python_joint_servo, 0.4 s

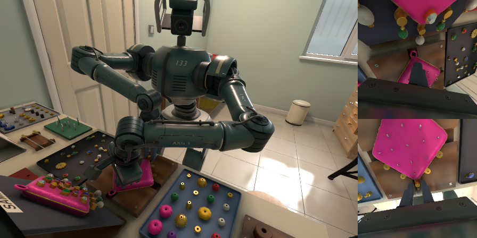R joints 99 -2 -105 95 -83 75 -89, 354 90 40, 0 0 -100, 5 -100 0, 21. L joints 77 35 -79 87 94 -79 29, 503 100 45, -5 -34 -94, -35 -88 33, 0. Torso joints 328. Base. Camera 740 411 451, -78 -43 -46, -51 86 7
right.servo_j([1.722, -0.030, -1.827, 1.654, -1.440, 1.300, -1.549])
right.gripper.move(0.021)
left.servo_j([1.350, 0.610, -1.383, 1.520, 1.642, -1.387, 0.506])
left.gripper.move(0.000)
torso.move(0.328)
base.move(0.000, 0.000, 0.000)

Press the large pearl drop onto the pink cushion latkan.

right.servo_j([1.734, -0.025, -1.809, 1.643, -1.419, 1.318, -1.568])
right.gripper.move(0.002)
left.servo_j([1.341, 0.605, -1.391, 1.514, 1.634, -1.381, 0.504])
